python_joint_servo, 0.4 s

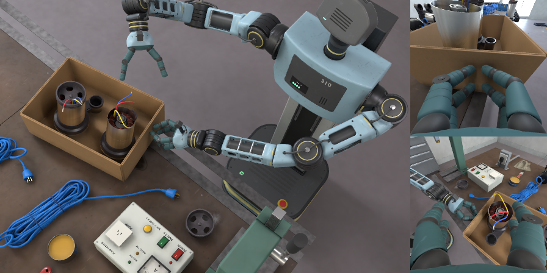R joints 0 66 39 97 -71 92 -132, 448 -429 319, 55 61 -57, 75 -67 0, 112, tips 18 -66 131, 19 66 131, -19 66 131, -19 -66 131. L joints 66 -19 -97 48 -104 6 -94, 487 -342 97, 31 -89 -34, -95 -33 0, 10, tips 19 12 130, 19 -14 131, -19 -14 131, -19 14 131. Torso joints 629. Camera 1054 205 1506, -41 -25 -87, -63 77 7
right.servo_j([0.008, 1.154, 0.683, 1.689, -1.233, 1.599, -2.302])
right.gripper.move(0.112)
right.move_thumb(0.018, -0.066, 0.131)
right.move_index(0.019, 0.066, 0.131)
right.move_middle(-0.019, 0.066, 0.131)
right.move_ring(-0.019, -0.066, 0.131)
left.servo_j([1.156, -0.336, -1.692, 0.832, -1.810, 0.110, -1.649])
left.gripper.move(0.010)
left.move_thumb(0.019, 0.012, 0.130)
left.move_index(0.019, -0.014, 0.131)
left.move_middle(-0.019, -0.014, 0.131)
left.move_ring(-0.019, 0.014, 0.131)
torso.move(0.629)

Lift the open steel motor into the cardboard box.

right.servo_j([0.010, 1.156, 0.677, 1.683, -1.231, 1.597, -2.306])
right.move_index(0.019, 0.067, 0.131)
left.servo_j([1.149, -0.362, -1.675, 0.796, -1.851, 0.131, -1.615])
left.gripper.move(0.019)
left.move_thumb(0.019, 0.020, 0.132)
left.move_index(0.019, -0.020, 0.131)
left.move_middle(-0.019, -0.020, 0.131)
left.move_ring(-0.019, 0.020, 0.131)
